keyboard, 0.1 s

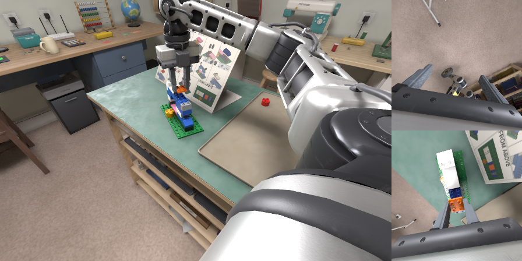R -48 261 498, 0 100 0, 90 0 43, 31. L -512 282 -250, 0 100 0, -5 0 100, 110. Base. Head -47 42. Camera 405, 0 67 74, 100 0 0

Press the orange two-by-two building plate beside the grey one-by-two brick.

R> x31
